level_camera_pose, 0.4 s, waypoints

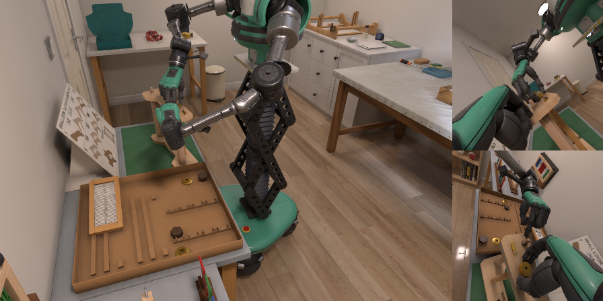R -187 503 1103, 2 100 3, -34 3 -94, 32, tips 16 24 124, 24 71 125, 6 71 125, -10 40 66, -22 39 60. L -189 517 1001, -17 68 71, 17 73 -66, 0, tips 21 -44 81, 16 -55 126, 6 -43 75, -10 -40 66, -23 -39 59. Base. Camera 750, 0 54 84, 100 0 0
R453626526502600503466503406032t500500500i500500500m500500500r500500500l500500500 L453629500483568571517573434000t500500500i500500500m500500500r500500500l500500500 B500500500

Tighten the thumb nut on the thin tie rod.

R452626526502600502535501406034t498498500m500499500 L453632500484569570517572433000i503519493l500500501
